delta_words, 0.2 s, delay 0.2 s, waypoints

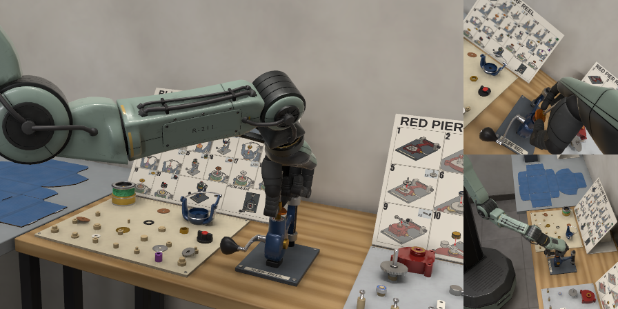R 103 332 880, 0 100 5, 41 -4 91, 13, tips 22 33 129, 23 78 131, 8 53 79, -13 50 70. Base. Camera 440, 1 25 97, 100 -5 0

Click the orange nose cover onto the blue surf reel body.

R down 14 ccw 1 close 13t500503498i501496499m500500500r500500500 B500500500
